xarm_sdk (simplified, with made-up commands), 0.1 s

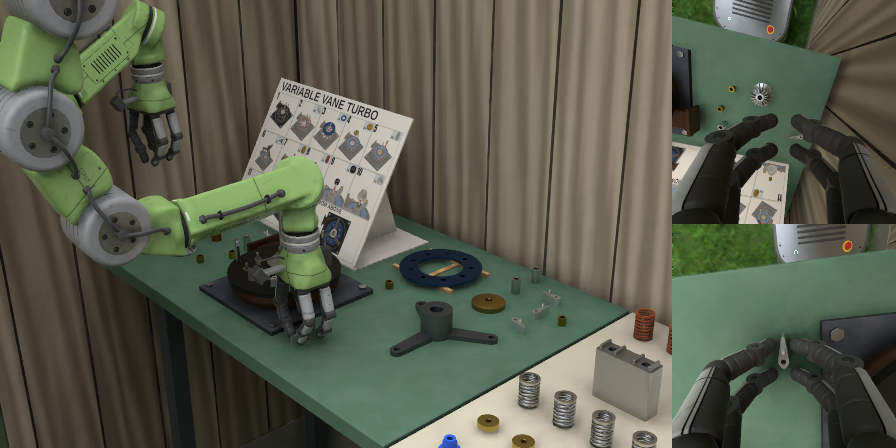R 405 -212 17, 0 0 -100, 7 100 0, 13, tips 18 -14 147, 18 14 147, -18 15 147, -18 -15 147. L 425 283 187, 0 0 -100, -21 98 0, 13, tips 18 14 147, 18 -15 147, -18 -14 146, -18 14 147. Base. Camera -365 -1290 773, 56 72 -40, 78 -62 -3
right.set_servo_cartesian([404.9, -212.3, 17.3, -179.9, 0.2, 175.7])
right.set_gripper_position(86)
right.move_thumb(18.5, -14.4, 146.8)
right.move_index(18.4, 14.4, 146.8)
right.move_middle(-18.4, 14.6, 146.7)
right.move_ring(-18.4, -14.8, 146.5)
left.set_servo_cartesian([424.8, 282.9, 186.9, -179.8, 0.2, -168.2])
left.set_gripper_position(87)
left.move_thumb(18.4, 14.4, 146.6)
left.move_index(18.4, -14.5, 146.9)
left.move_middle(-18.4, -14.3, 146.5)
left.move_ring(-18.4, 14.4, 146.6)
base.move(0.0, 0.0, 0.0)

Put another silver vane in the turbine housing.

right.set_servo_cartesian([405.0, -212.9, 16.6, -179.9, 0.2, 175.7])
right.set_gripper_position(13)
right.move_thumb(18.5, -9.4, 146.8)
right.move_index(18.4, 8.4, 146.8)
right.move_middle(-18.4, 9.6, 146.7)
right.move_ring(-18.4, -9.8, 146.5)
left.set_servo_cartesian([425.1, 282.9, 186.9, -179.8, 0.2, -168.2])
left.move_thumb(18.4, 14.6, 146.3)
left.move_index(18.4, -14.3, 147.1)
left.move_middle(-18.4, -14.1, 146.8)
left.move_ring(-18.4, 14.2, 146.8)
